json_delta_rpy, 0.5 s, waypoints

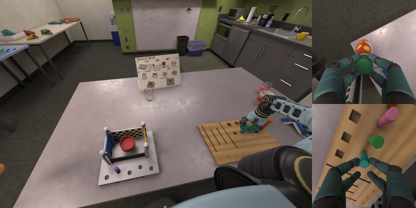R 230 -706 836, 0 0 -100, -97 -25 0, 18, tips 18 -16 131, 19 18 131, -19 15 131, -19 -16 131. L 491 470 1147, 0 0 -100, 74 -67 0, 16, tips 19 16 130, 19 -16 130, -19 -13 130, -19 12 130. Base. Camera 127 -35 1426, 64 -31 -71, -43 -90 0

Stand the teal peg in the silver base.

{"right": {"position": {"x": 0.2, "y": 0.5, "z": 13.2}, "grip": 0.00, "thumb": {"thumb_x": 0.3, "thumb_y": 10.1, "thumb_z": -4.4}, "index": {"index_x": 0.0, "index_y": -15.4, "index_z": -6.2}, "middle": {"middle_x": 0.0, "middle_y": -14.8, "middle_z": -6.3}, "ring": {"ring_x": 0.0, "ring_y": 15.3, "ring_z": -6.5}}, "left": {"position": {"x": -0.4, "y": -0.5, "z": 2.0}, "rotation": {"roll": -0.1, "pitch": 0.0, "yaw": 0.0}, "grip": 0.00, "thumb": {"thumb_x": -1.2, "thumb_y": -24.9, "thumb_z": -12.9}, "index": {"index_x": 7.0, "index_y": 36.0, "index_z": -24.5}, "middle": {"middle_x": 8.0, "middle_y": 28.0, "middle_z": -17.0}, "ring": {"ring_x": 8.0, "ring_y": -29.0, "ring_z": -17.0}}, "base": {"forward": -0.1, "left": 0.2, "turn_left": 0.0}}
